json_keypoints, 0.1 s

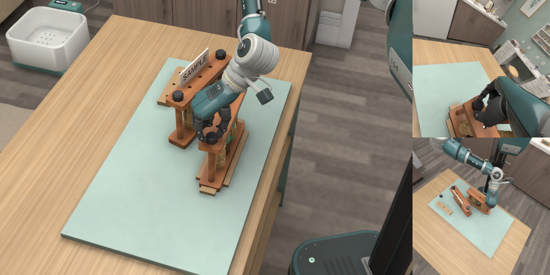R 497 -55 193, 0 0 -100, 100 10 0, 13, tips 13 26 125, 17 63 126, 7 45 69, -10 42 61, -22 41 56. Base. Camera 671 771 1064, -13 -68 -72, -98 20 0
{"arm": {"points": [497.4, -55.5, 312.8, 480.9, -56.9, 192.8, 513.3, -53.7, 192.7], "thumb": [12.6, 26.3, 125.0], "index": [16.5, 63.2, 125.9], "middle": [6.6, 44.5, 69.3], "ring": [-9.9, 42.4, 61.5], "little": [-21.7, 40.8, 56.0]}, "base": [0.0, 0.0, 0.000]}

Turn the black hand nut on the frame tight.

{"arm": {"points": [497.4, -55.1, 313.3, 479.6, -56.7, 193.3, 514.6, -53.2, 193.2], "thumb": [14.6, 23.3, 125.0], "index": [14.6, 66.2, 125.9], "middle": [6.6, 44.5, 68.5], "little": [-21.1, 40.8, 55.2]}}
